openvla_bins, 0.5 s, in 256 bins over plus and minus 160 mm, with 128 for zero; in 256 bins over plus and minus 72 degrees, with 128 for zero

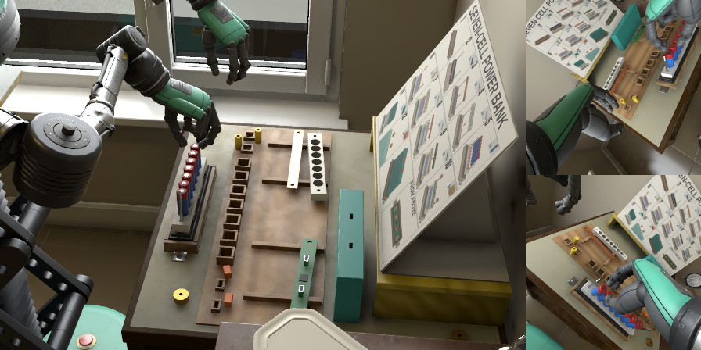R -126 -63 1376, 0 80 60, 99 -7 9, 17, tips 15 30 124, 24 60 126, 6 64 125, -10 42 56, -22 42 51. L -77 -203 1526, -2 79 61, -78 -39 48, 28, tips 15 -25 125, 24 -68 126, 6 -68 125, -10 -41 66, -22 -39 59. Base. Camera 1714, 0 -79 -61

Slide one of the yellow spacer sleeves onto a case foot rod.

117 164 41 128 110 115 57 128 128 128 128 131 128 128 128 128 128 126 133 128 127 133 146 198 123 128 107 112 74 128 128 128 128 128 128 128 128 128 128 128 128 128 128 128 128 128 128
